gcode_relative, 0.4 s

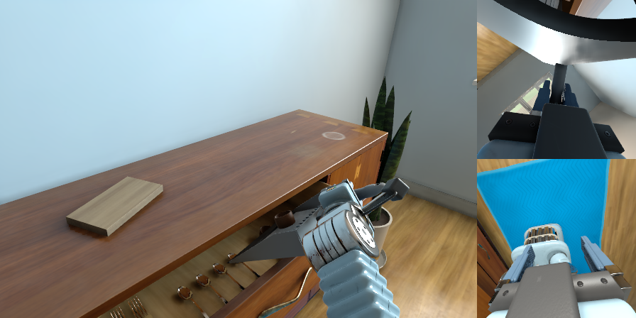R 424 -203 839, 0 0 -100, 0 -100 0, 94. L 274 377 902, 91 35 -21, -6 63 77, 26. Camera -256 172 1220, 66 62 -43, 70 -72 3

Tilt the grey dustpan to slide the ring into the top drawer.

T1 G91 G1 X0.0 Y0.5 Z0.1
T2 G91 G1 X-2.4 Y43.2 Z-15.3 A-7.1 B-0.5 C-0.3 S0.1
